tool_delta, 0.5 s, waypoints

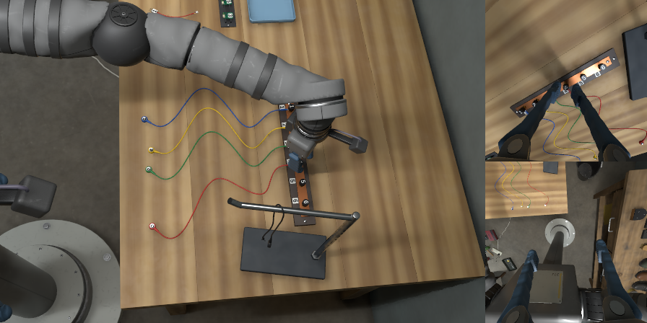R -220 525 115, 0 100 0, 20 0 -98, 124. L 193 971 407, 5 100 -1, -57 2 -82, 23. Camera 1022, 7 92 38, 100 -7 0

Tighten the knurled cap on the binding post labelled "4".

L500500515501502427500
